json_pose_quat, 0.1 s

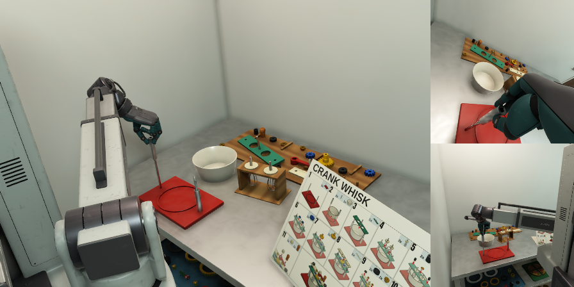R 356 540 1071, 2 0 -100, 94 -35 1, 8, tips 15 35 122, 24 60 122, 6 56 123, -7 29 64, -17 31 57. Base. Camera -70 -682 1701, 42 78 -47, 84 -53 -11
{"arm": {"position": [0.356, 0.540, 1.071], "rotation": [0.004, 0.822, 0.569, 0.007], "gripper": 0.008, "thumb": [0.015, 0.035, 0.122], "index": [0.024, 0.060, 0.122], "middle": [0.006, 0.056, 0.123], "ring": [-0.007, 0.029, 0.064], "little": [-0.017, 0.031, 0.057]}, "base": [0.000, 0.000, 0.000]}

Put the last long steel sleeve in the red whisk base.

{"arm": {"position": [0.356, 0.540, 1.066], "gripper": 0.000, "thumb": [0.014, 0.049, 0.117], "index": [0.023, 0.055, 0.122], "middle": [0.005, 0.049, 0.119], "ring": [-0.008, 0.029, 0.063], "little": [-0.016, 0.031, 0.058]}}
